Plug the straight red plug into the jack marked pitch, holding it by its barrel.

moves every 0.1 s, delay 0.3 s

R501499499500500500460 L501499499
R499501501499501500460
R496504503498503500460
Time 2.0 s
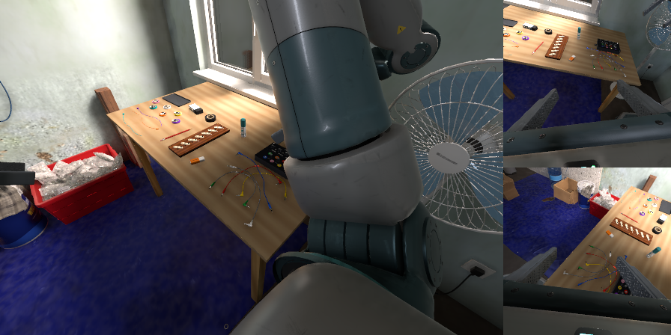C544 R516567357428567517525502597128e498472331 L383576321558557558580470449128e360578210

R491508507495507501481
R487513510493510501500
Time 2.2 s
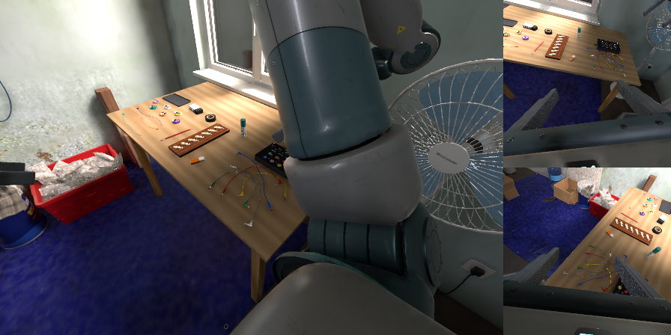C544 R516567357428567517525502597104e498472331 L383576321558557558580470449128e360578210

R483518514490513501500
R480523516488516501500
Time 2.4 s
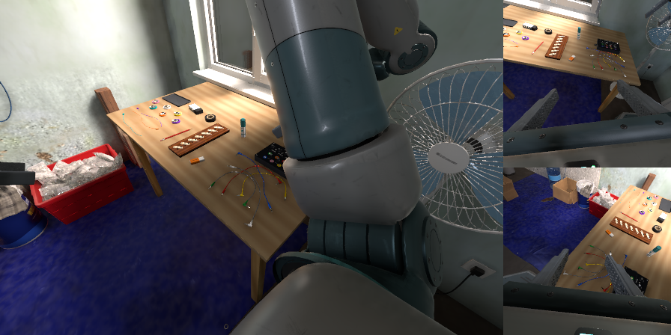C544 R515568358428567517526504596070e497473332 L383576321558557558580470449128e360578210

R479528517487518501500
R479531518486519501500
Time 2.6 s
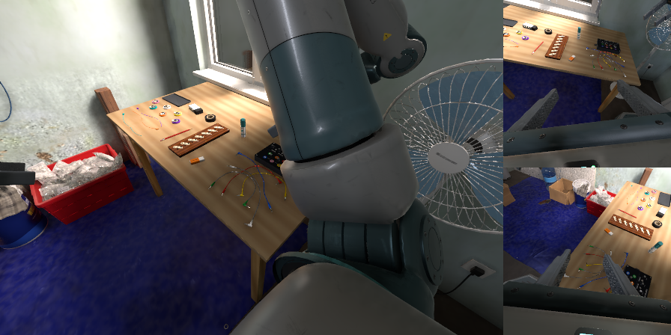C544 R513570360429568518531507595070e495475333 L383576321558557558580470449128e360578210

R480533517486519501500
R480534516486519501500
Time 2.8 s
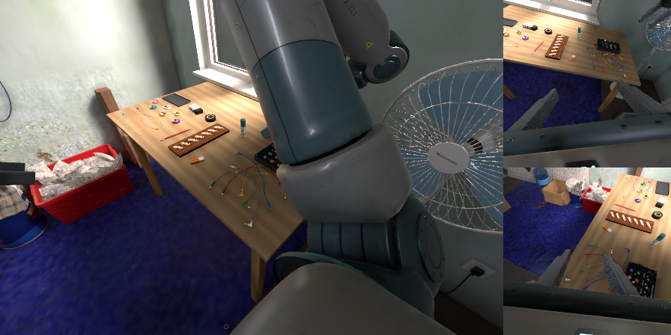C544 R510574362430569519538514591070e490479335 L383576321558557558580470449128e360578210

R480535515486520501500
R481536514486520501500
